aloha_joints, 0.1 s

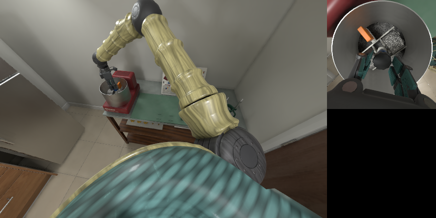R joints 114 14 29 70 139 55 129, 927 -172 241, 0 0 -100, -97 22 0, 52. Torso joints 799. Base. Head -39 52. Camera 108 -47 840, 47 -39 -79, -64 -77 0
[1.986, 0.248, 0.512, 1.221, 2.432, 0.964, 2.252, 0.47, 0.799, 0.000, 0.000, 0.000, -0.689, 0.910]

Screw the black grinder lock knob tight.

[1.960, 0.294, 0.598, 1.223, 2.327, 1.001, 1.851, 0.47, 0.799, 0.000, 0.000, -0.001, -0.689, 0.910]
